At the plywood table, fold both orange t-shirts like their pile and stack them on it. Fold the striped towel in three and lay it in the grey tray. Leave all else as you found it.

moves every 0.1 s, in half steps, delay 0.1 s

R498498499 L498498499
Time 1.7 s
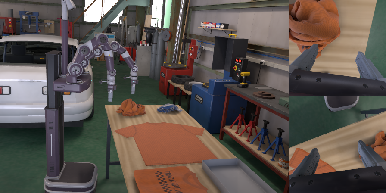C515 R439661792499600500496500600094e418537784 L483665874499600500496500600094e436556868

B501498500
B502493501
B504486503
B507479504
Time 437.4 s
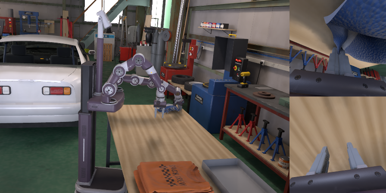C515 R539676745500600500400500504045e493566746 L604704894527587541427491567004e524632857

L480470497493500492500
L475448493493500490500
L472432489495500489500
L467428487498500492500
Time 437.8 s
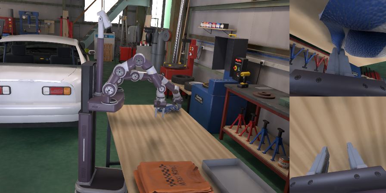C515 R540676746500600499400500504045e493566746 L602699893532587539426497568004e523615858

L466430485501500496500
L470432484503500497500
L470432482504500499500
L469432480504498499500
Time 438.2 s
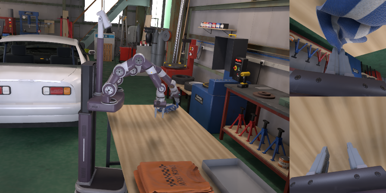C515 R540676746500600499400500504045e493566746 L595684890537585539427501568004e518595856

L467432480503498497500
L467432480505500496500
L465434479505500496500
L465436479505500496500
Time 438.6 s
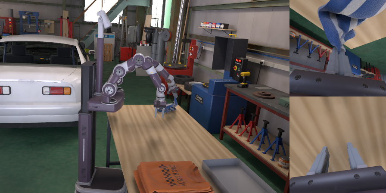C515 R540676746500600499400500504045e493566746 L589670886539582541427501568004e510581852

L465436479507500494500
L463436480508498493500
L461436480508498493500
L462438478507500494500
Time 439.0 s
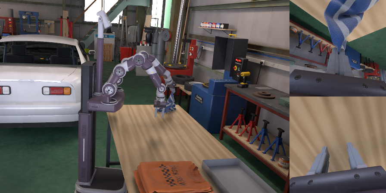C515 R540676746500600499400500504045e493566746 L581656882542578545427501568004e500570848

L463438480507500494500
L461438480508498493500
L461436480508498493500
L461436480508500493500
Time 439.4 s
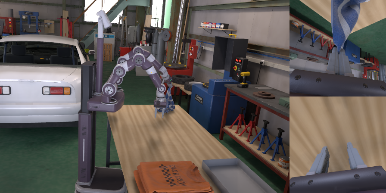C515 R540676746500600499400500504045e493566746 L573643877547573549427501568004e488561844

L461436480507500494500
L461436482507498494500
L464438483507498494500
L471450486507500496500
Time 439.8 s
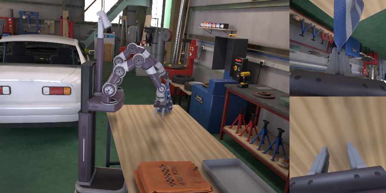C515 R540676745500600499400500504045e493566746 L564630873550568553427501568004e475555841

L478462490505500496500
L488478495
hold
hold
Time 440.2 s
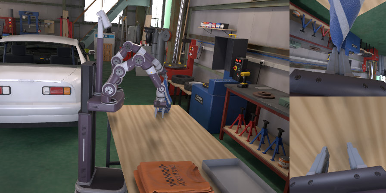C515 R540676745500600499400500504045e493566746 L560622870552565556427500568004e468552840

hold
hold
R496496501 L498494499
R498490501e500492500 L498488499e502492499
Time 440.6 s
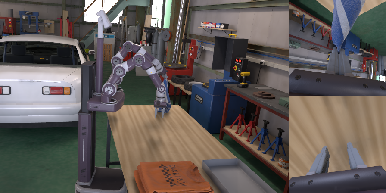C515 R540676745500600499400500504045e493566746 L560622870552565556427500568004e468552840

R498480501e502482499 L498480501e502480499
R498470501e502472499 L498470501e504470499
R498462499e502464499 L496460501e502462499
R498452499e500456500 L496452499e500456500
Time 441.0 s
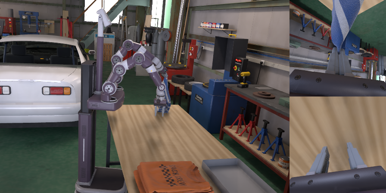C515 R540672746500600499400500504045e493562747 L560618870552565556427500568004e468548840

R498444501e496450501 L498444499e500454500
R498444501e496452501 L498444501e500454500
R498452501e500456500 L498452501e502456499
R498454501e502456499 L498454501e502456499
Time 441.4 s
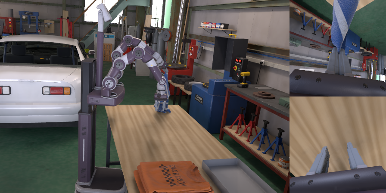C515 R539661746500600499400500504045e492552747 L560606870552565556427500568004e467538840

R498454499e502456499 L498454499e502456499
R498456499e502456499 L498454499e502456499
R498456501e502458499 L498454499e502456499
R498454501e502458499 L498454501e502458499
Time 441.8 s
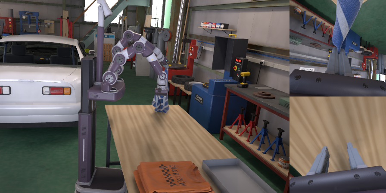C515 R540651746500600499400500504045e492542746 L560597870552565556427500568004e467528840

R498454501e500458500 L496456501e502458499
R498456499e502458499 L496456501e502458499
R498458499e502458499 L498456499e502458499
R498456499e500458500 L498454499e502458499
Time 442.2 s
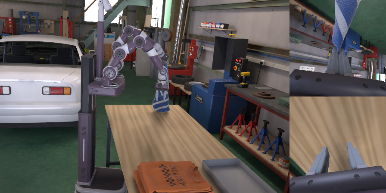C515 R540641746500600499400500504045e492532747 L560587870552565556427500568004e467518840

R498456501e500458500 L498456499e502458499
R498458501e502458501 L498456501e502458499
R498458501e502458499 L498456501e502458499
R498456501e500458500 L496454501e502458499
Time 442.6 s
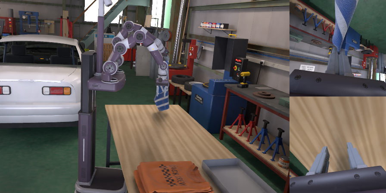C515 R540632746500600499400500504045e492523746 L560578870552565556427500568004e468509840

R498456499e500458500 L496458499e502458499
R498462499e504462499 L498462499e504460499
R498472501e508468500 L498470499e508464500
R498482501e506480500 L498482501e506478500
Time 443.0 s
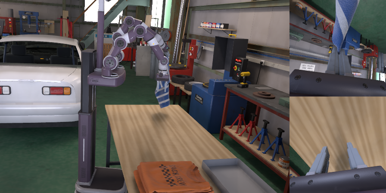C515 R540623745500600499400500504045e492514746 L560569870552565556427500568004e468500840

L498492501
hold
hold
hold
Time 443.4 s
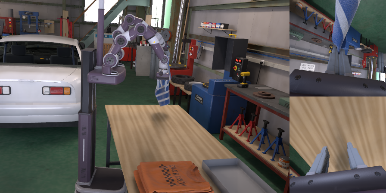C515 R540621746500600499400500504045e493511746 L560567870552565556427500568004e468497840

hold
hold
hold
hold
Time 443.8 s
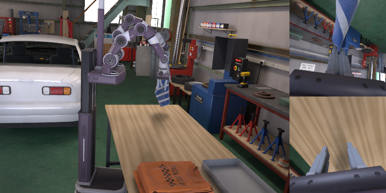C515 R540621746500600499400500504045e493511746 L560567870552565556427500568004e468497840

hold
hold
hold
hold
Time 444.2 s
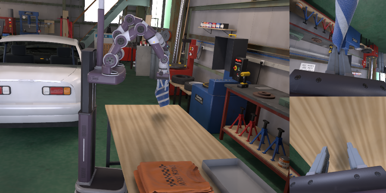C515 R540621746500600499400500504045e493511746 L560567870552565556427500568004e468497840

hold
hold
hold
hold
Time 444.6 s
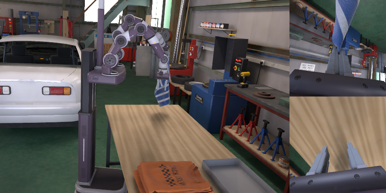C515 R540621746500600499400500504045e493511746 L560567870552565556427500568004e468497840

hold
hold
hold
hold
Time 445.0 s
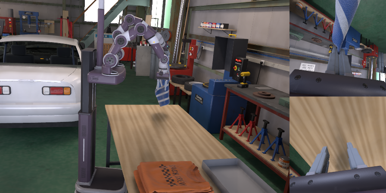C515 R540621746500600499400500504045e493511746 L560567870552565556427500568004e468497840

hold
hold
hold
hold
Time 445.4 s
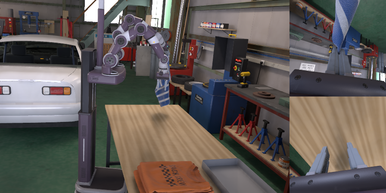C515 R540621746500600499400500504045e493511746 L560567870552565556427500568004e468497840

hold
hold
hold
hold
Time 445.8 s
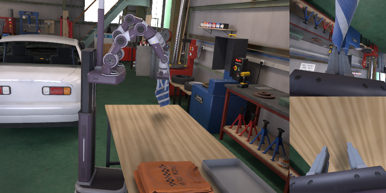C515 R540621746500600499400500504045e493511746 L560567870552565556427500568004e468497840

hold
hold
hold
hold
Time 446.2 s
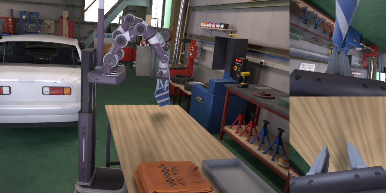C515 R540621746500600499400500504045e493511746 L560567870552565556427500568004e468497840

hold
hold
hold
hold
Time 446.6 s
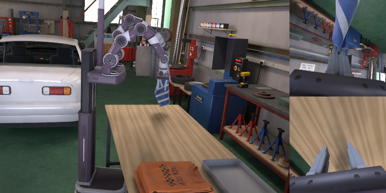C515 R540621746500600499400500504045e493511746 L560567870552565556427500568004e468497840

hold
hold
hold
hold
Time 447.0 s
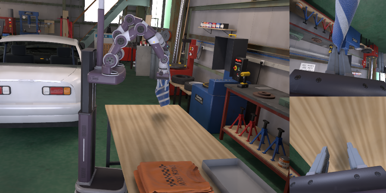C515 R540621746500600499400500504045e493511746 L560567870552565556427500568004e468497840

hold
R497500503502500499500 L494498493500506500500
R497500505504500499500 L492498488500514500500
R498498507506500500500 L490500480499522498500
R496498507506498500500 L489500476499528498500
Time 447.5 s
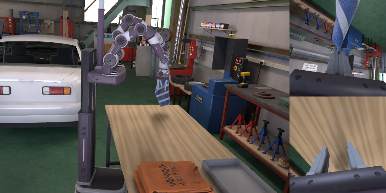C515 R540621746501600501400501504045e493511746 L560567869554565553430500571004e466496840

R496500509506498500500 L488500474500530500500
R498500509508500500503 L489500476500528500500
R498500509508500500500e499502496 L491500476500528500500e480488504
R498500509508500500500e499504498 L491500476500530500500e482486503
